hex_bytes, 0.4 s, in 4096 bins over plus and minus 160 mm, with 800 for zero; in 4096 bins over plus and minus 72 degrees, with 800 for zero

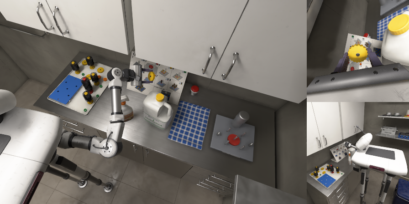R 5 790 672, 82 45 36, 2 60 -80, 54. Base. Camera 1124, 2 85 53, 100 -3 0

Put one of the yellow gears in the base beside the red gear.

80080080080080080099978D5C380E
